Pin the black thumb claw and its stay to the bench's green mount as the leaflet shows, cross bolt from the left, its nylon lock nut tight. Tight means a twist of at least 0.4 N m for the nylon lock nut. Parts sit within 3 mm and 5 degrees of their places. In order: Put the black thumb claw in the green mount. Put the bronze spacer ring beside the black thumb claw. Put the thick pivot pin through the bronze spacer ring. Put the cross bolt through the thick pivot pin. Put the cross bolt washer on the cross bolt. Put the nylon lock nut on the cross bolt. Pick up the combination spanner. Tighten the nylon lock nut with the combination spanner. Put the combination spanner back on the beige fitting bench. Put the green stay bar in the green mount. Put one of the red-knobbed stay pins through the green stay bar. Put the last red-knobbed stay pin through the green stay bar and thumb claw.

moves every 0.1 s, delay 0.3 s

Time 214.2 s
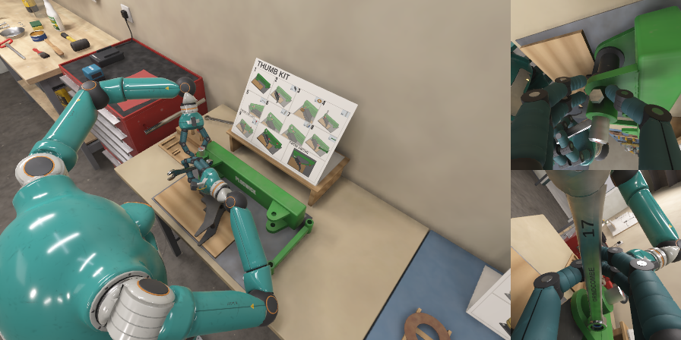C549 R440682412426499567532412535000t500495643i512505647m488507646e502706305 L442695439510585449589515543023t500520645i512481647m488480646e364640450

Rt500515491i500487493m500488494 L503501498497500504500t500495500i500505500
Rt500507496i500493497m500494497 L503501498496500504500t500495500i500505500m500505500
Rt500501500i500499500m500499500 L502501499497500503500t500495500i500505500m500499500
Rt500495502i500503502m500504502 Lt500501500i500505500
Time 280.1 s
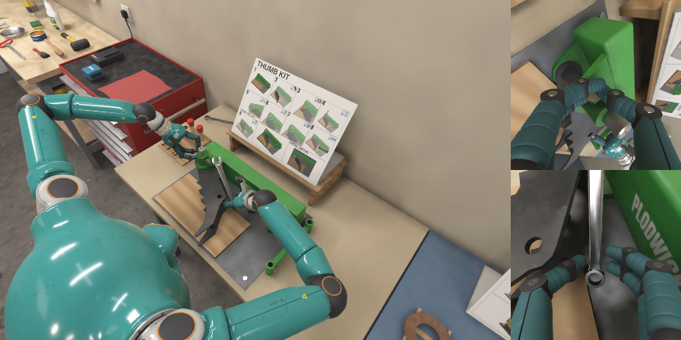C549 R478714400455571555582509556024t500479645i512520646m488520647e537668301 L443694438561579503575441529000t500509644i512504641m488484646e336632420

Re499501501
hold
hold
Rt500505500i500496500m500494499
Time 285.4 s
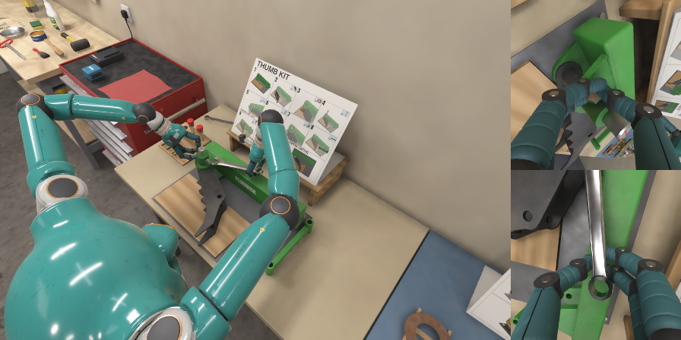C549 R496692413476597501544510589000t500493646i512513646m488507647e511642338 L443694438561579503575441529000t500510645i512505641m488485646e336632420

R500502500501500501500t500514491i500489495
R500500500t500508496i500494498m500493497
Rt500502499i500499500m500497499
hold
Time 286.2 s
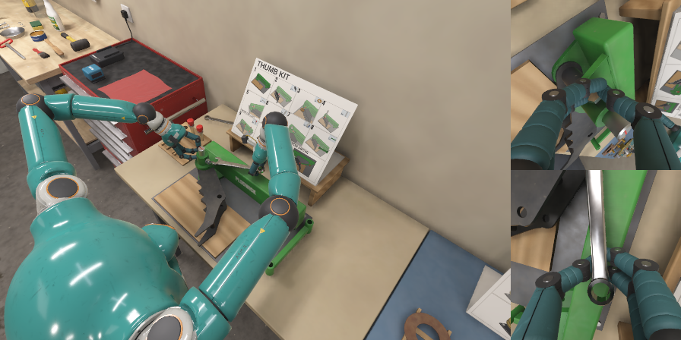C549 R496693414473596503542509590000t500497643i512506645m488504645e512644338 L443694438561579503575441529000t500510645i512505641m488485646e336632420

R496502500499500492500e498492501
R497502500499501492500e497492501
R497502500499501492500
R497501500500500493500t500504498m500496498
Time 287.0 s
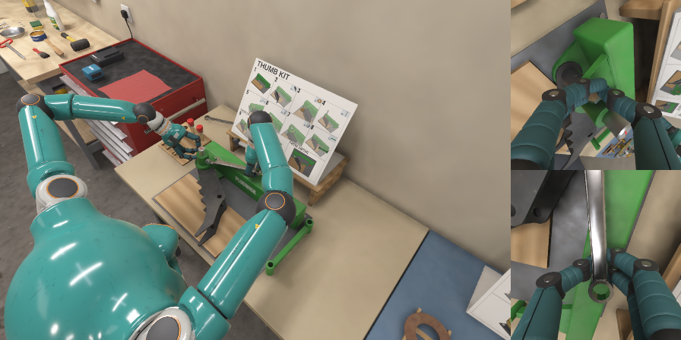C549 R495695413490600501544503590000t500497643i512506645m488504645e510640339 L443694438561579503575441529000t500510645i512505641m488485646e336632420

hold
Rt500504498i500497499m500495498
Rt500501499i500499499m500498499
Rt500499500i500501500m500501500
Rt500498500i500503500m500502500
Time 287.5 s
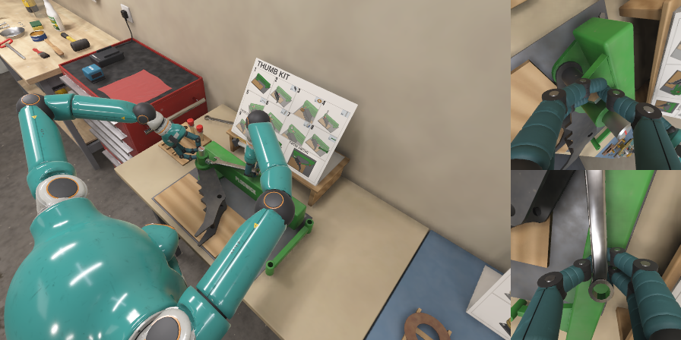C549 R495695413491600500544504590000t500498644i512506645m488504646e509640339 L443694438561579503575441529000t500510645i512505641m488485646e336632420

Rt500497500i500504500m500503500
Rt500495500i500505500m500504500
Rt500485501i500514501m500513500
Rt500481501i500521500m500517500
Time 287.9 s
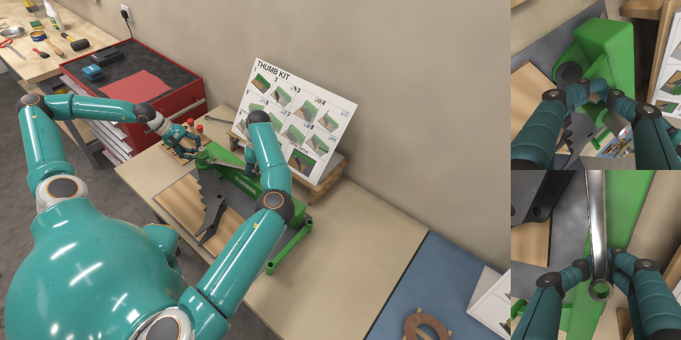C549 R495695413491600500544504590000t500495644i512509645m488506646e509640339 L443694438561579503575441529000t500510645i512505641m488485646e336632420

Ri500521500m500514501
Rt500492500i500510500m500509500
Ri500498501
Rt500498500m500502500
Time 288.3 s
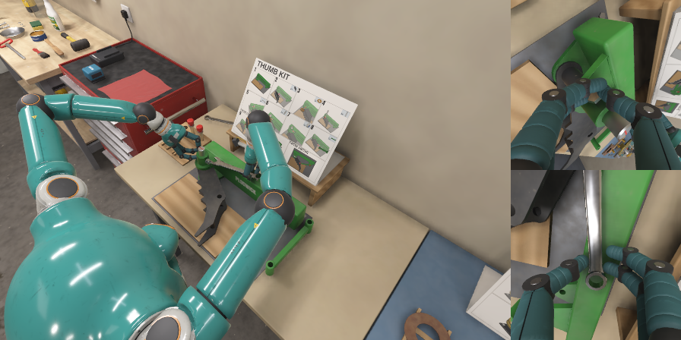C549 R495694413491600501544504590030t500478645i512528646m488521646e509640339 L443694438561579503575441529000t500510645i512505641m488485646e336632420

hold
hold
Ri500499500
Ri500499500
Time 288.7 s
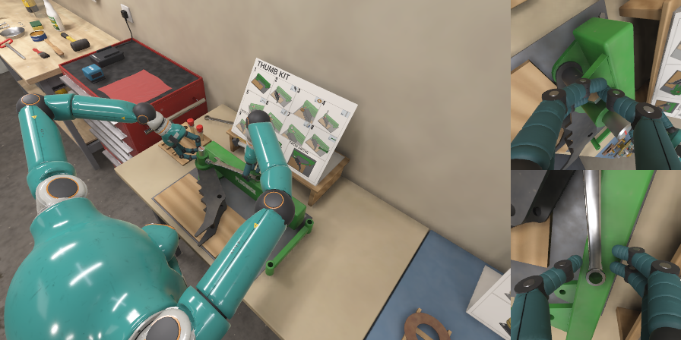C549 R495694413491600501544503590035t500474645i512526647m488525646e509640339 L443694438561579503575441529000t500510645i512505641m488485646e336632420

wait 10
R499497500
R499493501
R498488502
R495486503500500499500
R489487506500501498500
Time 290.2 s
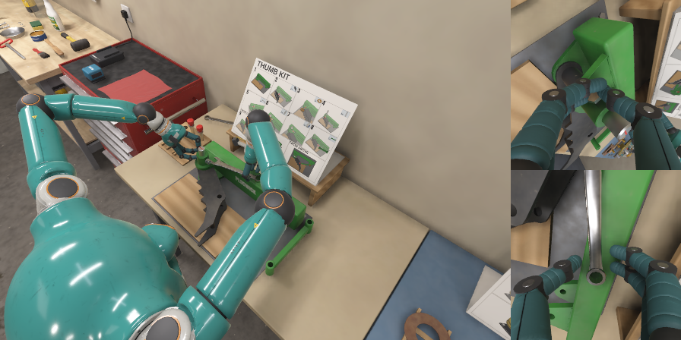C549 R494693413491600501544503590035t500474645i512525647m488526646e509639339 L443694438561579503575441529000t500510645i512505641m488485646e336632420

R483489510500502497500
R477491514500502496500
R475492515499502496500
R480494511499501496500
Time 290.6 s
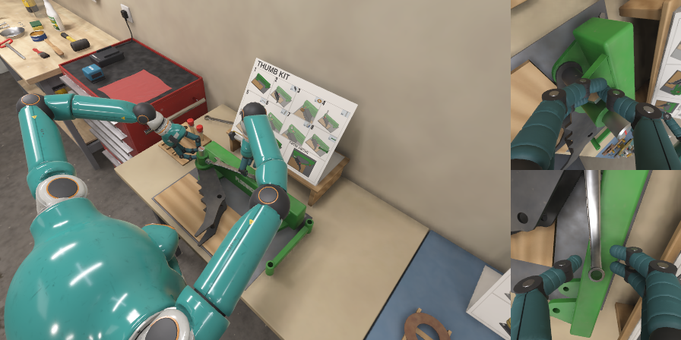C549 R490687416493600501545502589035t500474645i512525647m488526646e504636342 L443694438561579503575441529000t500510645i512505641m488485646e336632420

R487496507500501497500
R494499504 L500500501
hold
hold
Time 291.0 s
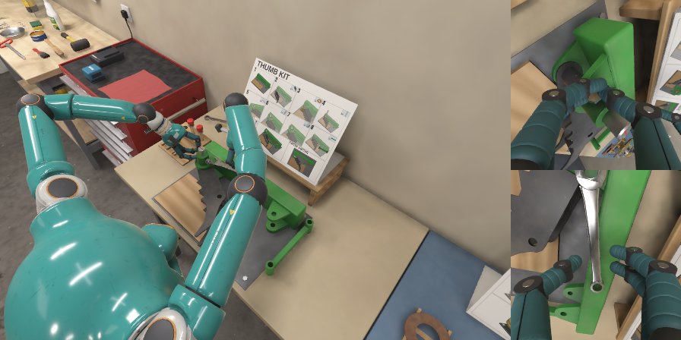C549 R481685421499600500547501588035t500474645i512525647m488526646e493634347 L443694438561579503575441529000t500510645i512505641m488485646e336632420

hold
Rt500498501i500502501m500502501
Rt500486504i500514503m500514503
Rt500472505i500527503m500531504
Rt500460501i500540500m500537501
Rt500466497i500536497m500533497
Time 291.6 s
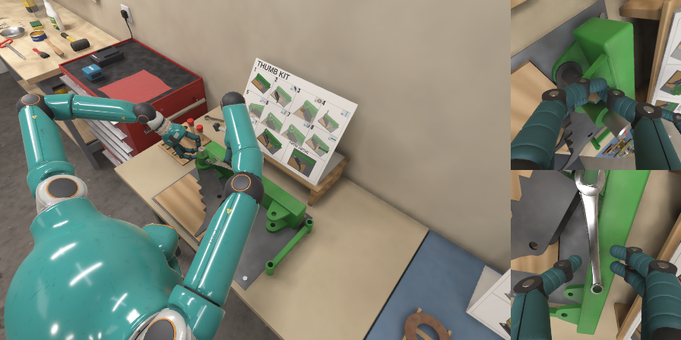C549 R481685421499600500547500588037t500472646i512527647m488527647e492634347 L443694438561579503575441529000t500510645i512505641m488485646e336632420

Rm500521496
Rt500490496
Rt500496498
Rm500501499
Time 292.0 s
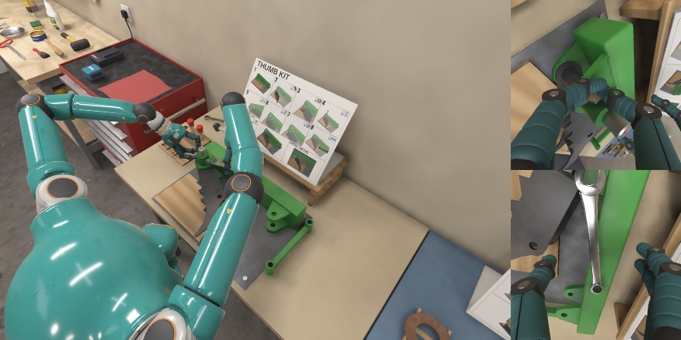C549 R481685421499600500547500588120t500431648i512569648m488567649e492634347 L443694438561579503575441529000t500510645i512505641m488485646e336632420

Rt500508500i500492500m500492500
Rt500513500i500488500m500488500
R500501501i500490499m500489499
R500502501t500508499i500491499m500490499
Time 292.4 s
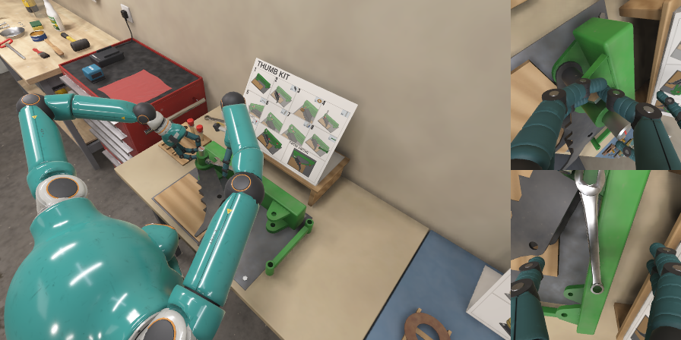C549 R481685421499600500547500588126t500425645i512574647m488573647e492634347 L443694438561579503575441529000t500510645i512505641m488485646e336632420

R499502500t500506500i500490500m500490500
R499502500500499500500t500506500i500489500m500488500
R499502500t500506500i500488500m500488500
R499502500t500507500i500489498m500489497
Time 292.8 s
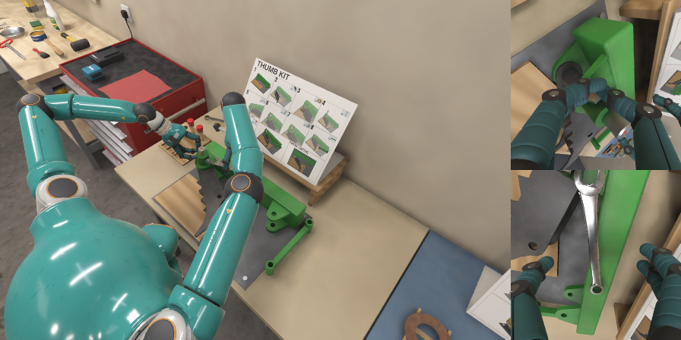C549 R481685421499600500547500588102t500440645i512559647m488558647e492635347 L443694438561579503575441529000t500510645i512505641m488485646e336632420

R500502500t500507500i500489493m500488491
R500502501t500508500i500488487m500487485
R499502501t500509497i500488486m500489487
R499502500t500509493i500489491m500490493
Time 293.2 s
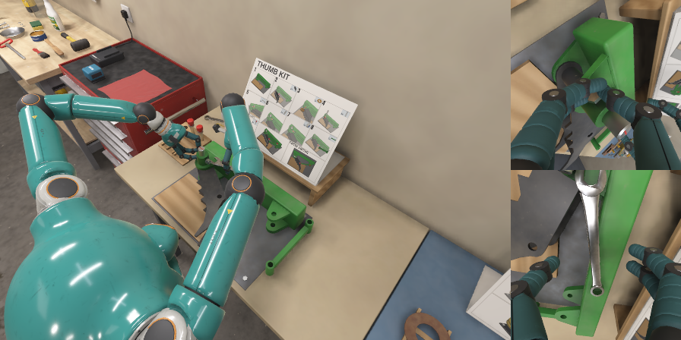C549 R481686421499600500546500589079t500447646i512544646m488543645e492635347 L443694438561579503575441529000t500510645i512505641m488485646e336632420

R499502500t500509490i500490496m500490498
R500502500t500512487i500494499m500494499
R499502500500499499500t500511490i500495499m500495499
R499502500t500508495i500497500m500498500
